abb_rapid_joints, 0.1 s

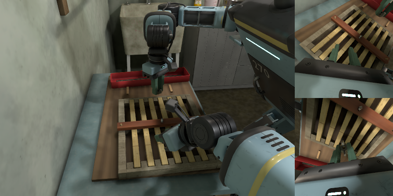R joints 122 32 -89 109 -91 92 -50, 471 -110 119, -1 -1 -100, 79 61 -2, 20. L joints 106 58 -88 126 -115 38 14, 487 109 97, 37 -65 -67, -87 -50 1, 31. Torso joints 315. Base. Camera 583 540 539, -9 -82 -57, -99 12 -1
T_ROB_R: MoveAbsJ [121.7,31.6,-88.5,109.4,-90.5,92.0,-49.8], vmax, fine, tool0;
T_ROB_R: g_MoveTo 20.1;
T_ROB_L: MoveAbsJ [105.9,57.8,-88.3,126.0,-114.9,37.5,14.0], vmax, fine, tool0;
T_ROB_L: g_MoveTo 30.6;
Set_torso [315.3];
Set_base [0.0,0.0,0.0];

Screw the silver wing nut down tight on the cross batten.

T_ROB_R: MoveAbsJ [122.3,23.7,-88.8,105.3,-90.5,91.4,-37.4], vmax, fine, tool0;
T_ROB_R: g_MoveTo 0.0;
T_ROB_L: MoveAbsJ [108.6,60.3,-90.5,121.1,-92.6,34.4,-13.1], vmax, fine, tool0;
Set_torso [314.2];
Set_base [0.1,0.1,0.0];
